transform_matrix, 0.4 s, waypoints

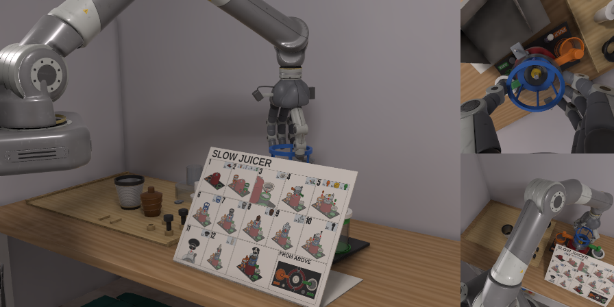R 688 119 258, 0 0 -100, 7 100 0, 108, tips 0 -70 176, 30 54 178, 0 62 178, -30 54 178. Base. Camera 63 -1300 595, 30 93 -22, 95 -31 -2
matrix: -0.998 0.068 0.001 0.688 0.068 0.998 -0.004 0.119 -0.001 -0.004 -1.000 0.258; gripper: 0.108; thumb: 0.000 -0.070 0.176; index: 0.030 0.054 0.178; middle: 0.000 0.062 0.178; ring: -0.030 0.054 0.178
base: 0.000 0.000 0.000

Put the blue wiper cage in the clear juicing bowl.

matrix: -0.998 0.068 0.003 0.688 0.068 0.998 0.006 0.119 -0.002 0.006 -1.000 0.256; gripper: 0.093; thumb: 0.000 -0.051 0.177; index: 0.030 0.046 0.178; middle: 0.000 0.051 0.178; ring: -0.030 0.044 0.177
